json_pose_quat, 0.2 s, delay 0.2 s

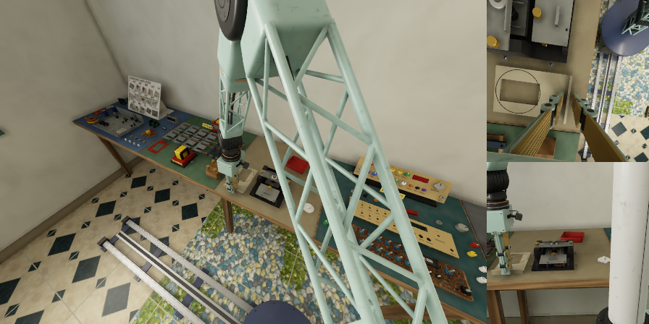R 489 552 34, -2 0 -100, -100 0 2, 25. Camera 51 249 782, 61 33 -72, 48 -88 0
{"arm": {"position": [0.489, 0.552, 0.034], "rotation": [0.007, 0.707, -0.707, -0.005], "gripper": 0.025}}

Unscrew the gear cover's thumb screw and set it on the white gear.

{"arm": {"position": [0.490, 0.547, 0.062]}}
